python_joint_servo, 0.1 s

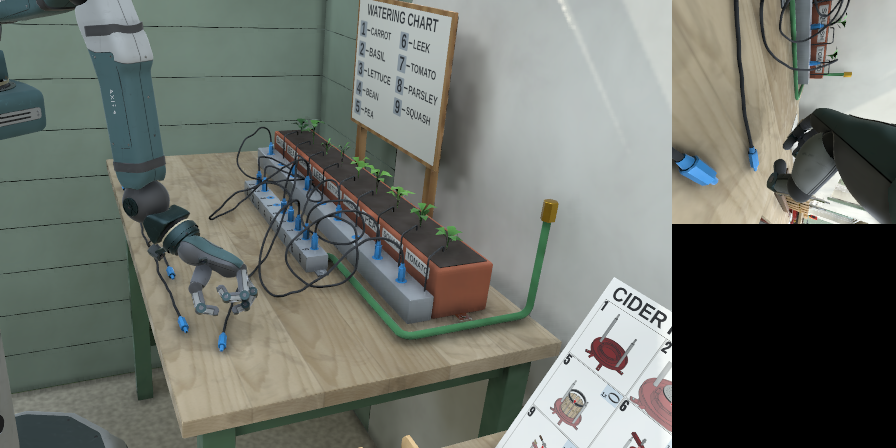R joints 89 65 107 -49 -58, 52 -592 869, -50 -51 -70, 69 -72 3, 10, tips 17 30 106, 17 65 108, 6 44 74. Torso joints 771. Base. Camera -662 -1162 1427, 81 43 -39, 49 -87 6
arm.servo_j([1.549, 1.131, 1.864, -0.851, -1.010])
arm.gripper.move(0.010)
arm.move_thumb(0.017, 0.030, 0.106)
arm.move_index(0.017, 0.065, 0.108)
arm.move_middle(0.006, 0.044, 0.074)
torso.move(0.771)
base.move(0.000, 0.000, 0.000)

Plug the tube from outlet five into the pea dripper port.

arm.servo_j([1.556, 1.186, 1.820, -0.863, -1.009])
arm.gripper.move(0.009)
